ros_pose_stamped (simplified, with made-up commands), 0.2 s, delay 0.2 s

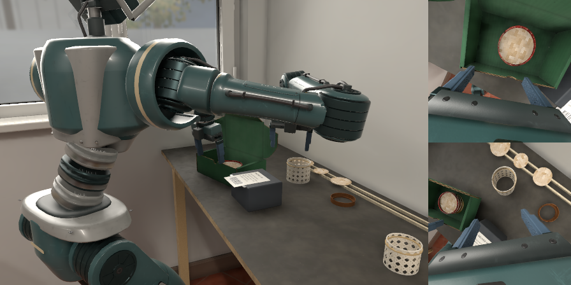R 463 -276 160, 34 19 -92, 37 -93 -5, 90. L 410 -5 85, 15 -2 -99, -19 -98 -1, 104. Base. Camera -417 -701 454, 74 61 -29, 63 -78 -2
right_pose: {position: {x: 0.4630, y: -0.2756, z: 0.1595}, orientation: {x: -0.963, y: -0.182, z: -0.189, w: 0.063}}
right_gripper: {position: 0.0900}
left_pose: {position: {x: 0.4099, y: -0.0049, z: 0.0847}, orientation: {x: 0.993, y: -0.096, z: 0.076, w: 0.003}}
left_gripper: {position: 0.1043}
base: {forward: 0.0000, left: 0.0000, turn_left: 0.000}

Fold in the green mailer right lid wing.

right_pose: {position: {x: 0.5256, y: -0.2849, z: 0.1607}, orientation: {x: -0.951, y: -0.222, z: -0.204, w: 0.071}}
left_pose: {position: {x: 0.4092, y: -0.0043, z: 0.0717}, orientation: {x: 0.993, y: -0.097, z: 0.073, w: 0.003}}
left_gripper: {position: 0.1048}
